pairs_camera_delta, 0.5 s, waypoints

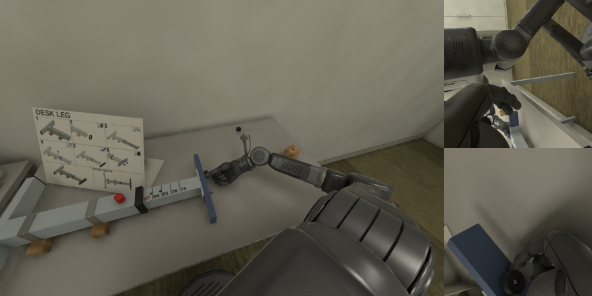R -59 106 634, -95 20 -24, -12 47 88, 10, tips 7 30 124, 22 67 125, 6 44 69, -10 42 62, -21 41 56. L -445 392 161, 14 -4 99, -98 -18 13, 81, tips 15 2 124, 23 -94 125, 6 -95 125, -10 -41 66, -22 -40 59. Base. Head -37 42. Camera 579, 3 -71 -70

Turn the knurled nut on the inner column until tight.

R: position x=+0 y=+0 z=+0 rotation rx=+0.3 ry=-0.3 rz=-0.5 grip=+7 thumb thumb_x=+10 thumb_y=-6 thumb_z=+0 index index_x=-8 index_y=+5 index_z=+0 middle middle_x=+0 middle_y=+0 middle_z=+0 little little_x=+0 little_y=+0 little_z=+0 | L: position x=+0 y=+0 z=+0 rotation rx=+0.0 ry=+0.0 rz=-0.1 grip=+1 thumb thumb_x=+0 thumb_y=+1 thumb_z=+0 index index_x=+0 index_y=-1 index_z=+0 middle middle_x=+0 middle_y=-1 middle_z=+0 ring ring_x=+0 ring_y=+0 ring_z=+0 little little_x=+0 little_y=+0 little_z=-1 | base forward=+0 left=+0 turn_left=+0.0
